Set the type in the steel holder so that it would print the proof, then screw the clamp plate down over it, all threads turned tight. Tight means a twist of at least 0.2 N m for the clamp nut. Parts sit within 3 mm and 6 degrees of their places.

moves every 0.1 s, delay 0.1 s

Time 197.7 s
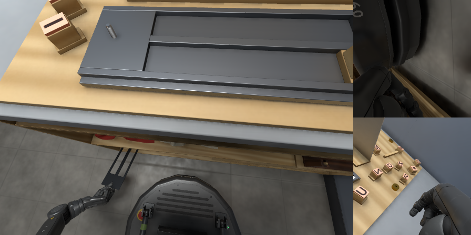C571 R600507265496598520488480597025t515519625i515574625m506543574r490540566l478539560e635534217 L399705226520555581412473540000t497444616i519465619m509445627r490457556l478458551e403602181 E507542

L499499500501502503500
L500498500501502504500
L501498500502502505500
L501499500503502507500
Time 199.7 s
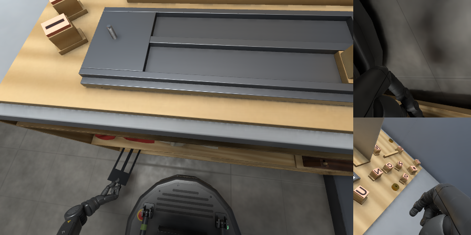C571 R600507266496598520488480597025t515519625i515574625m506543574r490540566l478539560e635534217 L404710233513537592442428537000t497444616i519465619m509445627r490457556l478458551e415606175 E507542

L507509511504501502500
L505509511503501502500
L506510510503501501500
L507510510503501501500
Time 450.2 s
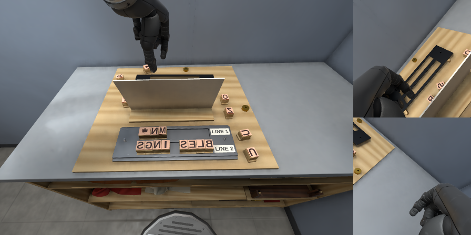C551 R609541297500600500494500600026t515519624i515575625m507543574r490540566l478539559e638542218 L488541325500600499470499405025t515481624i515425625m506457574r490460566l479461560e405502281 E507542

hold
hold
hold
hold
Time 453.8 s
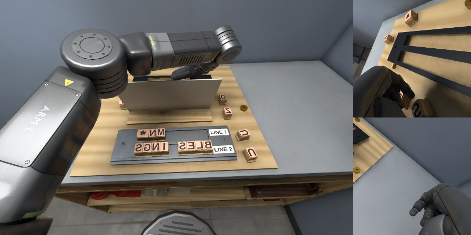C551 R608541297500600500494500600026t515519624i515575625m507543574r490540566l478539559e636542219 L502592350487597478586500449025t515481624i515425625m506457574r490460566l479461560e462536309 E507542

L498503499t500492499i500507499m500500498r500499498l500500498
Lt500496500i500504500m500500501r500500501l501500500
Lt500496500i500504500m500500501r500500501
Lt500497500i500503500l500500501
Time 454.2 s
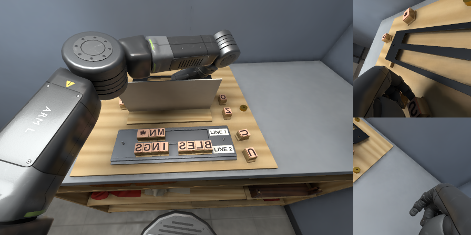C551 R608541297500600500494500600026t515519624i515575625m507543574r490540566l478539559e636542219 L502594350486597478586501449016t515475624i515430625m507457574r490460566l479461559e461537309 E507542

Li500504500
Li500502500
Lt500494499i501506499m500500498r500500498l500500498
Lt500490497i501510497m500500497r500500497l501500497
Lm500500497r500500497
Lt501489497i501511497m500500497r500500497l501499497
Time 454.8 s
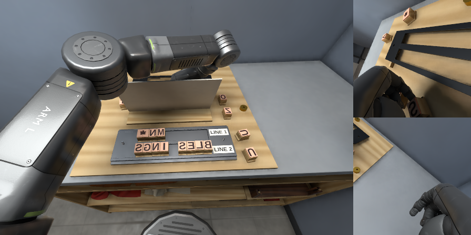C551 R608541297500600500494500600026t515519624i515575625m507543574r490540566l478539559e636542219 L502593350486597478586501449013t515473624i515433625m507457572r490460564l479461557e461537309 E507542

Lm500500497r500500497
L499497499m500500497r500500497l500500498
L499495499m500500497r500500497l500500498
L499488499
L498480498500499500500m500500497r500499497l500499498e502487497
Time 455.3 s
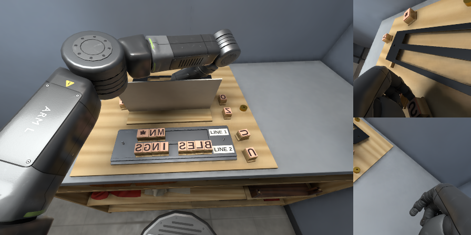C551 R608541297500600500494500600026t515519624i515575625m507543574r490540566l478539559e636542219 L502593350486597478586501449013t515473624i515433625m507457568r490460560l479460554e461536309 E507542

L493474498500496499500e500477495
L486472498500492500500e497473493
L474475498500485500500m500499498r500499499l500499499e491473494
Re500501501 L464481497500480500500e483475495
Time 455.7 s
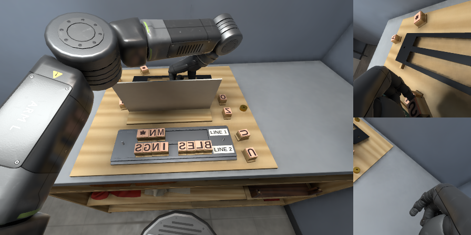C551 R608541297500600500494500600026t515519624i515575625m507543574r490540566l478539559e636542219 L499584350488597477589500454013t515473624i515433625m507457565r490459557l479459552e460528308 E507542

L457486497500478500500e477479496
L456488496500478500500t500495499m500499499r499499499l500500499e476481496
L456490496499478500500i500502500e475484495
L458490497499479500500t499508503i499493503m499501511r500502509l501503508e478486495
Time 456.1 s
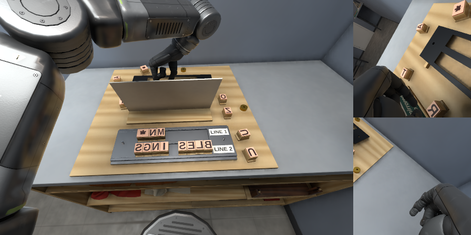C551 R608541297500600500494500600026t515519624i515575625m507543574r490540566l478539559e636542219 L484577348495597475598500482000t516462621i516443622m507456563r490458557l478458551e452519305 E507542

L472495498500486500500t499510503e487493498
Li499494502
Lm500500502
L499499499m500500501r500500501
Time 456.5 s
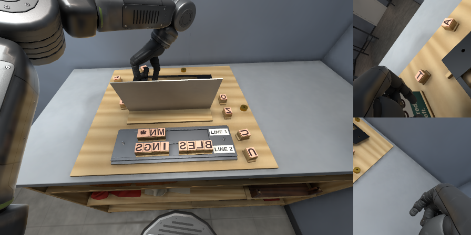C551 R608541297500600500494500600026t515519624i515575625m507543574r490540566l478539559e636542219 L473575348501597475600500503009t515470624i515436625m506457573r490460565l479461559e445515304 E507542

L498492499501504500500t500506500i500494500
L498482498502510500500t500510500i500490500
L496468497503518499500
L493457495503525499500
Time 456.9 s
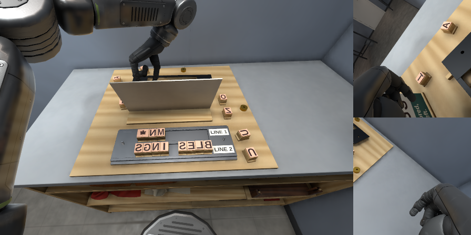C551 R608541297500600500494500600026t515519624i515575625m507543574r490540566l478539559e636542219 L473572348499597476600500496018t515476624i515430625m506457574r490460566l479461559e444512303 E507542

L486450492504531499500e471465475
L478450488504533499500e460465469
L468455484504534498500
L460463481504534497500
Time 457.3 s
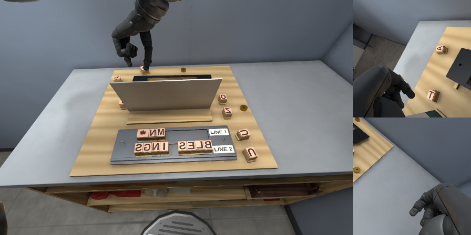C551 R608541297500600500494500600026t515519624i515575625m507543574r490540566l478539559e636542219 L467554345492598483590500457025t515481624i515425625m506457574r490460566l479461559e432499293 E507542

L453473479503534497500
L449481477503534496500
L448490475502534496500e421526456
L448496475502534496500e424545459
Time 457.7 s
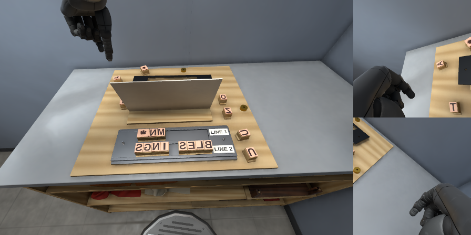C551 R608541297500600500494500600026t515519624i515575625m507543574r490540566l478539559e636542219 L450542337490599493559500419025t515481624i515425625m506457574r490460566l479461559e402498278 E507542

L446498475502535496500e430562461
L445500476501534495500e441573464
L446500477500533496500e457569466
L449500479499531496500e470556465
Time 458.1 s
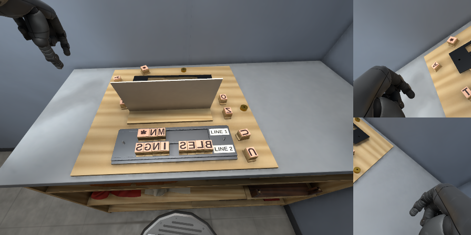C551 R609541297500600500494500600026t515519624i515575625m507543574r490540566l478539559e637542219 L429540327495600500514501401025t515481624i515425625m506457574r490460566l479461559e374521261 E507542

L457500482499526497500
L469499486500520498500
L483499492500512499500
hold
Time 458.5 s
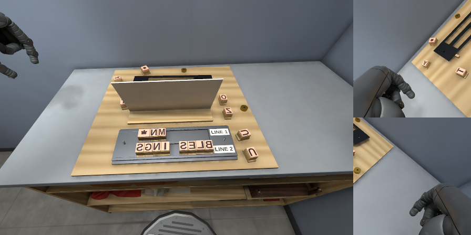C551 R609541297500600501494499600026t515519624i515575625m507543574r490540566l478539559e637542220 L412541320500600501477501403025t515481624i515425625m506457574r490460566l479461559e365540249 E507542

L499499500499501500500
hold
hold
hold
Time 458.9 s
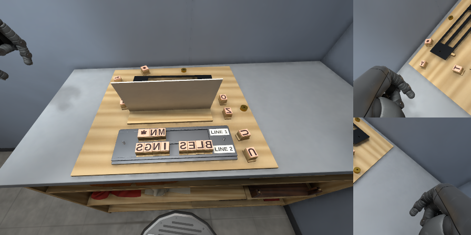C551 R609541297500600500494500600026t515519624i515575625m507543574r490540566l478539559e637542219 L410541319500600500472500404025t515481624i515425625m506457574r490460566l479461559e365541248 E507542

L500500500
L500500501
hold
L501500501
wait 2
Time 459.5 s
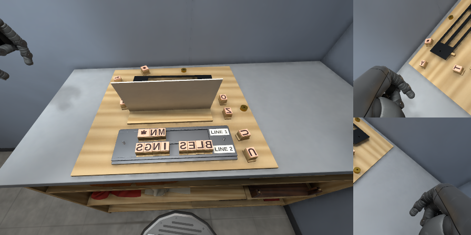C551 R609541297500600500494500600026t515519624i515575625m507543574r490540566l478539559e637542219 L410541319500600500472500404025t515481624i515425625m506457574r490460566l479461559e365541248 E507542

hold
L505499508499503499500t500502500i499498500
L512500517499506497500
L522501527498511495500i500498500
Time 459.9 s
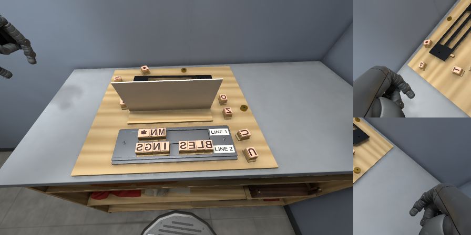C551 R609541297500600501494499600026t515519624i515575625m507543574r490540566l478539559e637542220 L411541321501600499470500405027t515482624i515424625m506457574r490460566l479461559e365540249 E507542

L532502534498514494500
L540504536497516494500
L545506534496517493500
L548507532496518493500
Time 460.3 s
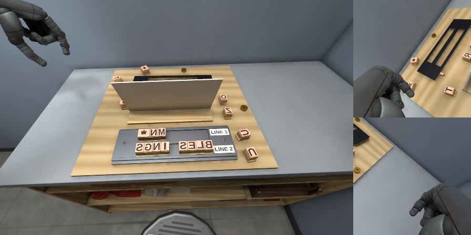C551 R609541297500600500494500600026t515519624i515575625m507543574r490540566l478539559e637542219 L428543336510599493448499414028t515483624i515423625m506457574r490460566l479461559e371531263 E507542

L549508530496518493500
L550509528495517493500
L550511526495517493500e532492540
L550513523495517494500e536494540
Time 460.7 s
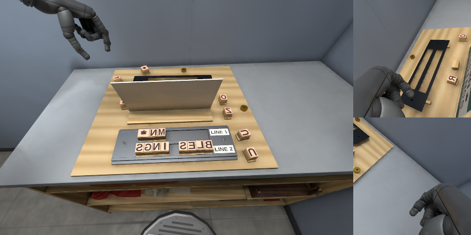C551 R609541297500600500494500600026t515519624i515575625m507543574r490540566l478539559e637542219 L446546347516597484431499428028t515483624i515423625m506457574r490460566l479461559e380528276 E507542

L551515521494517494500
L551517518494517495500
L552520516494518495500
L551523513493517496500
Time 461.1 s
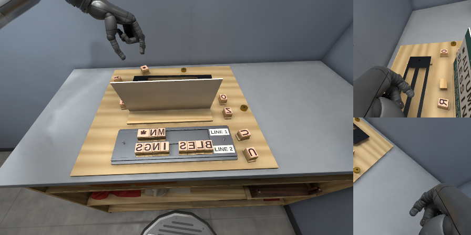C551 R609541297500600500494500600026t515519624i515575625m507543574r490540566l478539559e637542219 L467552355517594471415500448028t515483624i515423625m506457574r490460566l479461559e396527292 E507542

L550526510493517496500e556513532
L548529505493517497500
L546532501493517497500
L540536496493516498500
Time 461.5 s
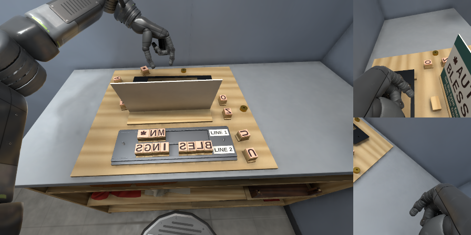C551 R608541297500600500494500600026t515519624i515575625m507543574r490540566l478539559e636543219 L490566359512589456403500474028t515483624i515423625m506457574r490460566l479461559e425536309 E507542

L533536492494515499500
L519534493496510499500
L507530496
L499526498
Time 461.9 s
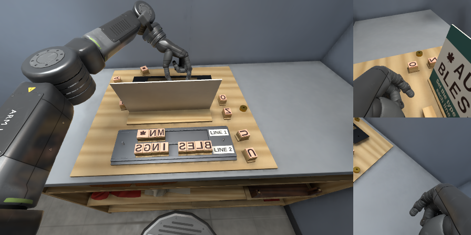C551 R608541297500600500494500600026t515519624i515575625m507543574r490540566l478539559e636542219 L499579356506586449401500488028t515483624i515423625m506457574r490460566l479461559e438543312 E507542

L498522499500500500500
L498513499
hold
hold
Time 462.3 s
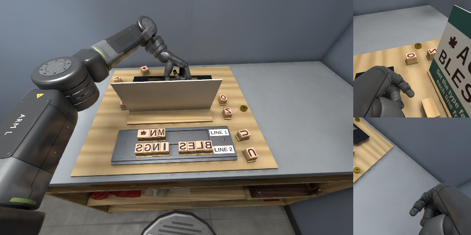C551 R608541297500600500494500600026t515519624i515575625m507543574r490540566l478539559e636542219 L499587356506585448401500489028t515483624i515423625m506457574r490460566l479461559e438549312 E507542

hold
hold
hold
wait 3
L501503493500502500500e496498500
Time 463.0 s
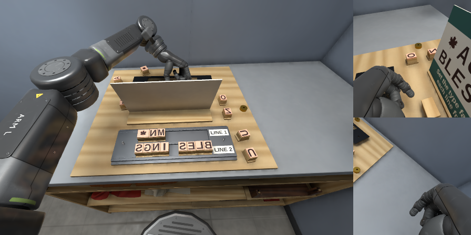C551 R608541297500600500494500600026t515519624i515575625m507543574r490540566l478539559e636542219 L499587356506586449401500488028t515483624i515423625m506457574r490460566l479461559e438549312 E507542

L504508488500503500500
L503512488
L501513489
L499514490
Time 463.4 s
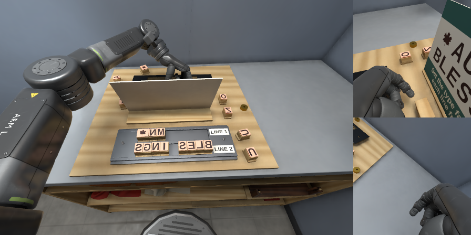C551 R608540297500600500494500600026t515519624i515575625m507543574r490540566l478539559e636542219 L500591352504586448400500491028t515483624i515423625m506457574r490460566l479461559e433549312 E507542

L500512491
L500509494
L500506495t500497500i500503500
L499503497i500502500
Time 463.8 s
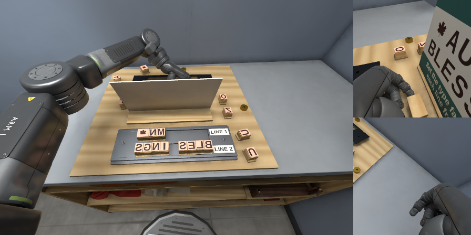C551 R608540297500600500494500600026t515519624i515575625m507543574r490540566l478539559e636542219 L501595349505586448400500491028t515483624i515423626m506457574r490460566l479461559e431551311 E507542

Lt501493499i501507499m500500499r500499499l500499499
Lt501500500i500501500m500499500r500499500l500499500
Lt500496500i500504500
L499499499t499500500i499500500m500500501r500500501l500500501
Lt499496500i499505500
Lt500499500i500502500
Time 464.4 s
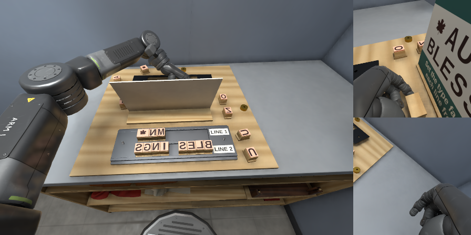C551 R608540297500600500494500600026t515519624i515575625m507543574r490540566l478539559e636542219 L501596349505586448400500491020t515477624i515428625m506456574r490459566l479461559e430552311 E507542

Lt501496499i501504499m500500499r500500499l500500499
Lt500499500i500502500m500499500r500501500l500501500
hold
Lt500496499i500506499m500500499r500500499l500500499
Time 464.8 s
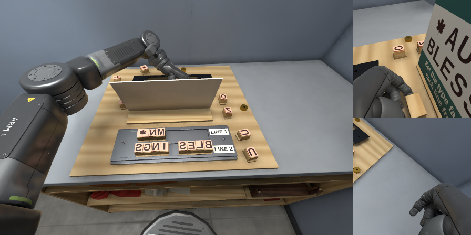C551 R608540297500600500494500600026t515519624i515575625m507543574r490540566l478539559e636542219 L501596349505586448400500491017t515475624i515431625m506456574r490460566l478461559e430552311 E507542

Lt501490498i501511497m500500497r500500497l501500497
Lt501489498i501511497l501499497
Lm500500497r500500497l501499497
Lm500500497r500500497
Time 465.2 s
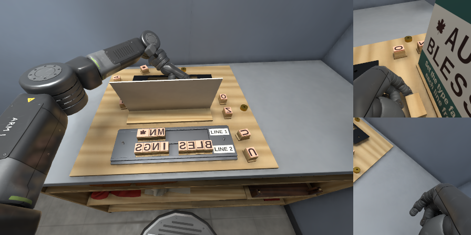C551 R608540297500600500494500600026t515519624i515575625m507543574r490540566l478539559e636542219 L501596349505586448400500491014t515474624i515433625m506456571r490460564l479461557e430552311 E507542

Lm500500497r500500497l500500498
Lm500500497r500500497l500500498
hold
L499497499m500500497r500499497l500499498
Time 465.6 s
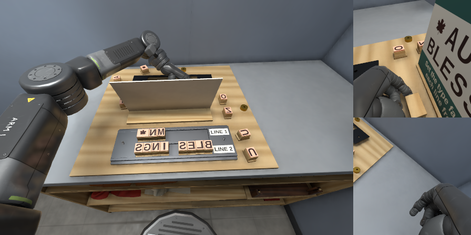C551 R608540297500600500494500600026t515519624i515575625m507543574r490540566l478539559e636542219 L501596349505586448400500491014t515473624i515433625m506456567r490460559l479460554e430552311 E507542

L499496499
L499493499m500500497l500499498
L499491499m500499498r499499499
L499491499
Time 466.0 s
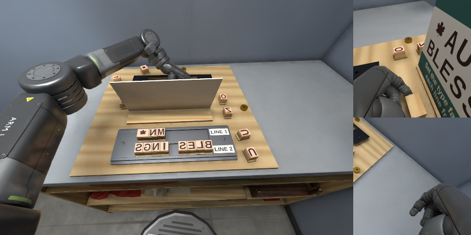C551 R608540297500600500494500600026t515519624i515575625m507543574r490540566l478539559e636542219 L501594349505585448400500491014t515473624i515433625m506456563r490459557l478459552e430551311 E507542

L499493499
L499495499t500491498r500498499l500499499
hold
hold
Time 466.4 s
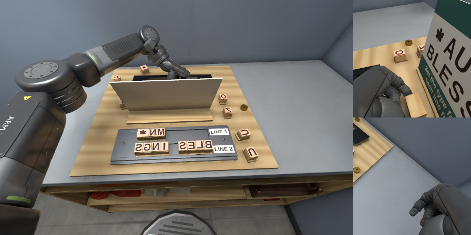C551 R608540297500600500494500600026t515519624i515575625m507543574r490540566l478539559e636542219 L501592349505586448400500491014t515474624i515433625m506455563r490458556l478458551e430550311 E507542

hold
L499496499
L498492499501500500500
L497486500502499500500
L495483501503499500500e495487498
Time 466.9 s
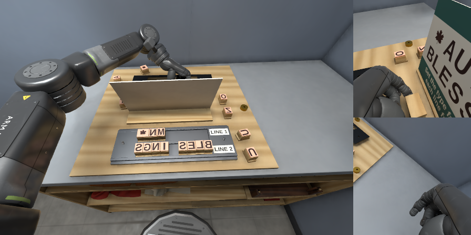C551 R608541297500600500494500600026t515519624i515575625m507543574r490540566l478539559e636542219 L500590349505586449400500491014t515473624i515433625m506455563r490457556l478458550e429549311 E507542

L489480501505499500500
L483480502506499500500
L475483503507499501500
L470486503508499501500
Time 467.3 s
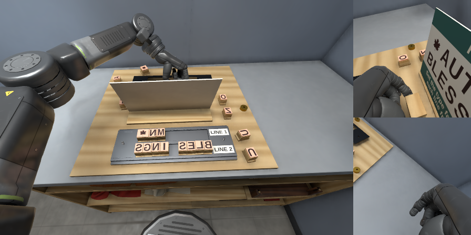C551 R608541297500600500494500600026t515519624i515575625m507543574r490540566l478539559e636542219 L497584350505589454401500489014t515473624i515433625m506455563r490457556l478458550e425544310 E507542

L466488501509500501500
L464491500509500501500e469490487
L464493499509500501500
L464495498509500501500
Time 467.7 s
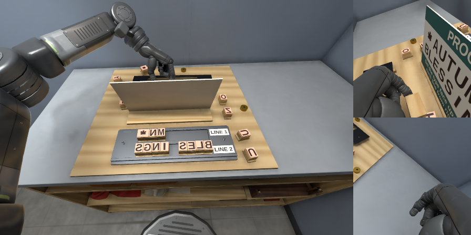C551 R608541297500600500494500600026t515519624i515575625m507543574r490540566l478539559e636542219 L484579351504594466401500489014t515473624i515433625m506455563r490457556l478458550e413541306 E507542

L464496498510500501500
L465497497511500501500
L465498495511500501500
L466498494512500501500e470498479
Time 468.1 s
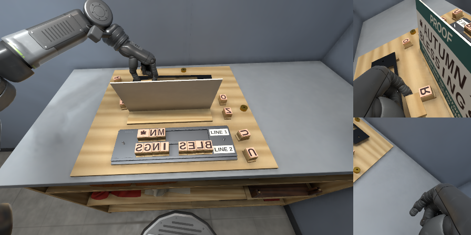C551 R608541297500600500494500600026t515519624i515575625m507543574r490540566l478539559e637542219 L469578351502598480401500488014t515473624i515433625m506455563r490457556l478458550e400540299 E507542

L467499494512500501500e471498477
L469499493512499501500
L470500492513499502500
L471500490514500502500
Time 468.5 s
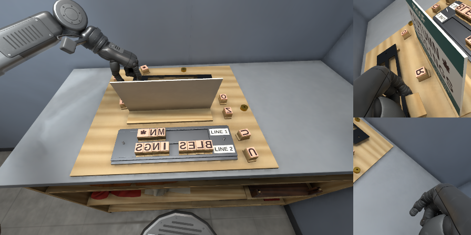C551 R609541297500600500494500600026t515519624i515575625m507543574r490540566l478539559e637542219 L456578350501600497401500488014t515473624i515433625m506455563r490457556l478458550e388539289 E507542

L472501490515500502500
L474501490515500502500
L476501488515500502500
L479502487516500501500
